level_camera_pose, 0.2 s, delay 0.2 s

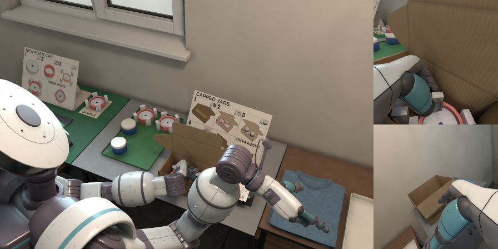R 325 845 564, 79 58 19, 23 0 -97, 83, tips 21 -14 152, 22 125 154, 8 54 93. L 12 1320 1074, 57 77 29, 43 3 -90, 13, tips 22 -35 153, 23 -81 155, 9 -56 88. Base. Camera 1376, -2 68 73, 100 2 0
R581711391579558519523500403083t500500500i500500500m500500500 L503830519557577529543503410013t500500500i500500500m500500500 B500500500

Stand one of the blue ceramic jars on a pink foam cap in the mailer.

R581711391579558519523500403084i500504498 L503825519557577529543503410012t500499500i500501500m500500503
